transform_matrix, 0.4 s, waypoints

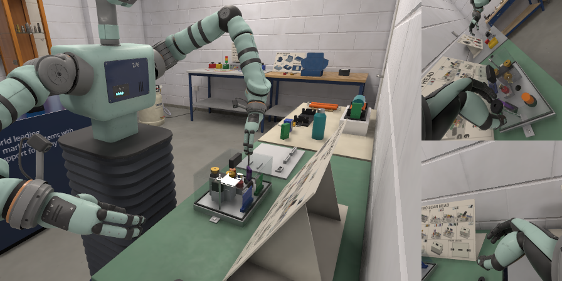R 510 -419 212, 14 81 -57, 99 -17 0, 35, tips 13 15 104, 20 63 105, 6 63 105. L 491 102 135, 0 0 -100, -32 95 0, 35, tips 13 -15 105, 20 -63 105, 5 -63 105. Base. Camera 803 -643 469, -49 80 -36, 85 52 -2
right matrix: 0.094 0.985 0.143 0.510 0.565 -0.171 0.807 -0.419 0.820 0.005 -0.573 0.212; gripper: 0.035; thumb: 0.013 0.015 0.104; index: 0.020 0.063 0.105; middle: 0.006 0.063 0.105
left matrix: -0.948 -0.318 -0.002 0.491 -0.318 0.948 -0.003 0.102 0.002 -0.002 -1.000 0.135; gripper: 0.035; thumb: 0.013 -0.015 0.105; index: 0.020 -0.063 0.105; middle: 0.005 -0.063 0.105
base: 0.000 0.000 0.000

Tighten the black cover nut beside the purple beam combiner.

right matrix: 0.100 0.985 0.143 0.510 0.561 -0.174 0.809 -0.419 0.822 -0.001 -0.570 0.211; gripper: 0.036; index: 0.020 0.064 0.105
left matrix: -0.401 -0.916 -0.003 0.488 -0.916 0.401 0.007 0.102 -0.005 0.006 -1.000 0.134
base: -0.001 0.001 0.000
